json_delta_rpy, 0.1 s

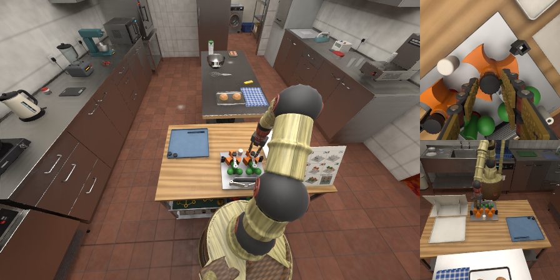R 420 -355 964, 0 0 -100, -87 -49 0, 36. Base. Camera 46 155 1792, 57 -26 -78, -42 -91 0

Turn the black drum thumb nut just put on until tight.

{"arm": {"grip": 0.01}}
